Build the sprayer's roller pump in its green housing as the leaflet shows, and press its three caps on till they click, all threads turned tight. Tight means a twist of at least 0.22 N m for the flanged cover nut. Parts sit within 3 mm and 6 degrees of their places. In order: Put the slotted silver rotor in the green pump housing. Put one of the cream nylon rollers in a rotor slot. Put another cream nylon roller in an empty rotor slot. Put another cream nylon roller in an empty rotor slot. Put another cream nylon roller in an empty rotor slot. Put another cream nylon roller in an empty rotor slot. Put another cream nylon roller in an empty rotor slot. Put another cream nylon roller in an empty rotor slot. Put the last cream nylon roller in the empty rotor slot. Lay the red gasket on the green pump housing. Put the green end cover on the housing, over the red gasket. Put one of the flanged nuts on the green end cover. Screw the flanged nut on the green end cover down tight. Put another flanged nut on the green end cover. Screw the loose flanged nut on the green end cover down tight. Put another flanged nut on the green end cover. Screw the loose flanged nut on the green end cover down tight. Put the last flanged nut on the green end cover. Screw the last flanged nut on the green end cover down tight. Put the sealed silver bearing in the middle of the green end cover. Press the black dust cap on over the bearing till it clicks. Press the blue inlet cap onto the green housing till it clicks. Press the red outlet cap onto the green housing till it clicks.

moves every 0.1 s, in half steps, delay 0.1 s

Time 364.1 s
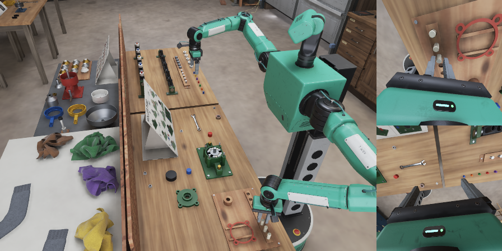C539 R512703640501600500477500597110e588646693 L581764417500600500402500518013e657670378

hold
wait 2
L503482500
L499464506
L486460530
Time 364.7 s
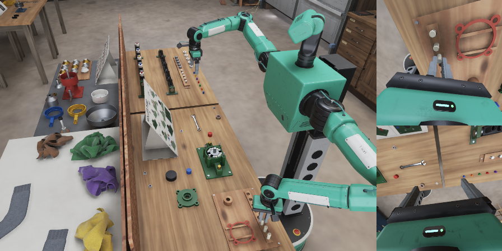C539 R512703640501600500477500597110e588646693 L581760418500600500402500518012e658670378

L471464555
L459468573
L455474581
Re497498497 L458476584e390486502
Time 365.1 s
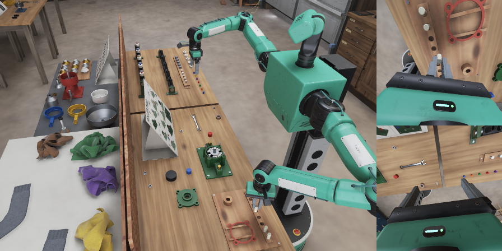C539 R512703640501600500477500597110e588646693 L573753433501600500402501518012e641669377

L458476584e387482510
L457476583e388486518
L456476585e385484525
Re497498500 L455476584e389484532
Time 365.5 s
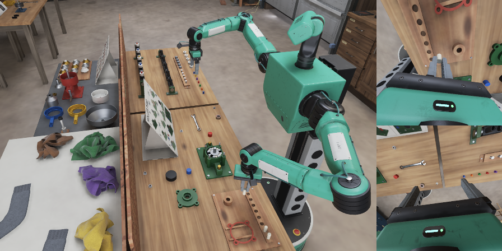C539 R512703640501600500477500597110e589646693 L563748452501600500402501518012e616665381

L457478583e394486538
L458476581e399490547
L455472584e403488549
L457476583501500502500e407486556
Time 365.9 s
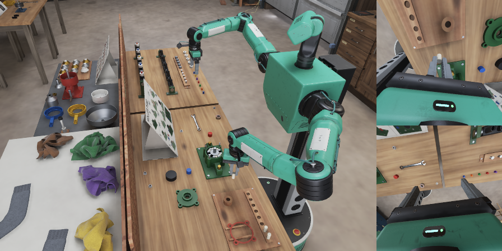C539 R512703640501600500477500597110e589647693 L552742470501600500402501518012e593662391

L457478583
L457478583
L457480583
L457484583
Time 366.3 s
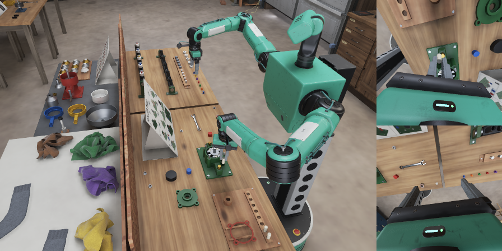C539 R512703640501600500477500597110e589647693 L542738489500600500402501518012e574660405

L457492580e433494573
L464512569e444506567
L472530554
L487538529
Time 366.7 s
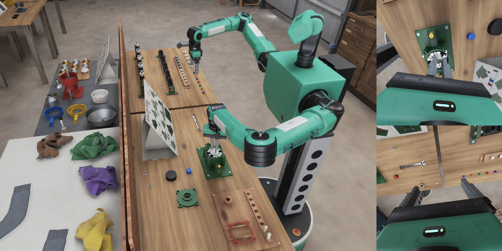C539 R512703640501600500477500597110e589647693 L533740505501600500402501518012e561662419

L498534507
L503520497
hold
hold
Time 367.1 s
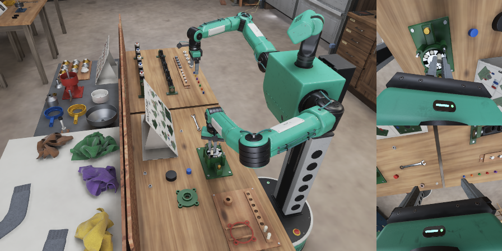C539 R512703640501600500477500597110e589647693 L533745506500600500402500518012e560665421

hold
hold
hold
hold
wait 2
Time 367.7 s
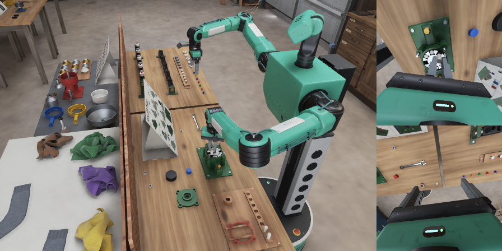C539 R512703640501600500477500597110e589647693 L533745506500600500402500518012e560665421

L503498497
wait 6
L502506496
L502514496
L502522499
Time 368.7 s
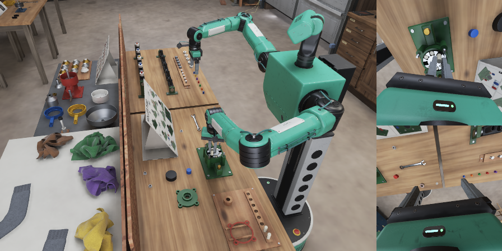C539 R512703640501600500477500597110e589647693 L533747506500600500402500518012e560666420

L502528499
L503532497
L504528499
L503516500
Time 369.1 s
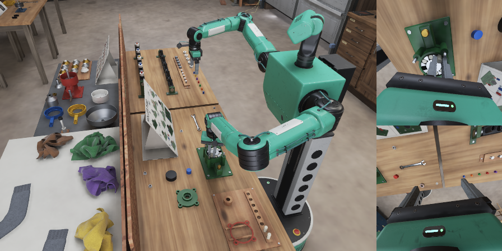C539 R512703640501600500477500597110e589647693 L533753506500600500402500518012e560670421

hold
hold
L502498499500500500510
L502498499500500500509
hold
